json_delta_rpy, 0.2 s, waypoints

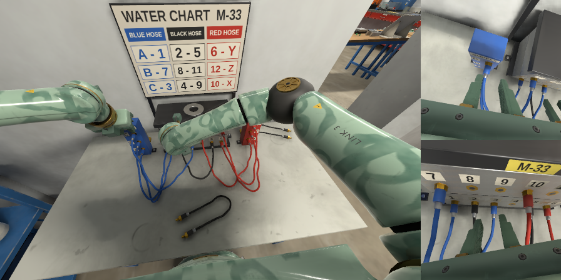R 526 42 119, 57 -8 -82, 21 -95 24, 29. L 535 251 220, 48 3 -88, 7 -100 0, 29. Base. Camera 135 -8 579, 66 -8 -75, -12 -99 0

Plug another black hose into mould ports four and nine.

{"right": {"position": {"x": -49.7, "y": -4.7, "z": 18.1}, "rotation": {"roll": 3.4, "pitch": -0.2, "yaw": 20.8}}, "left": {"position": {"x": -36.6, "y": -22.9, "z": 10.9}, "rotation": {"roll": -0.5, "pitch": 9.7, "yaw": 10.9}}}
